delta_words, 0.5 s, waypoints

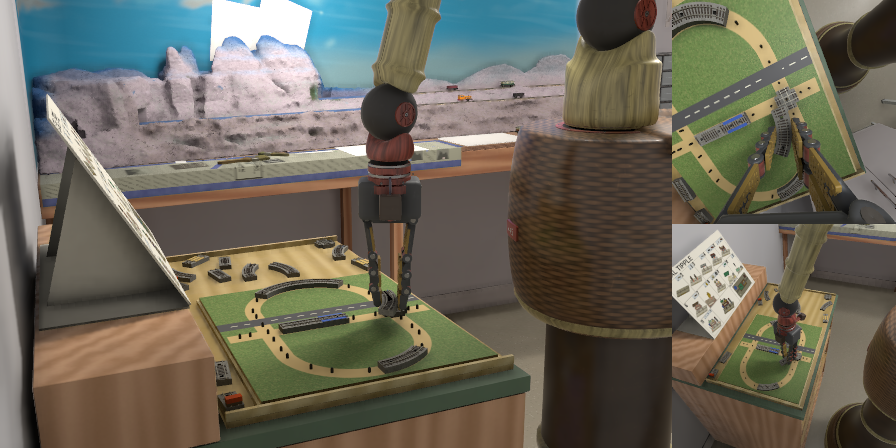R 73 394 1086, 0 100 1, 100 0 -4, 24. Base. Camera 468, -1 25 97, 100 3 0

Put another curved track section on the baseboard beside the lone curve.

R right 43 down 14 near 67 tipaway 0 close 10 B500500500
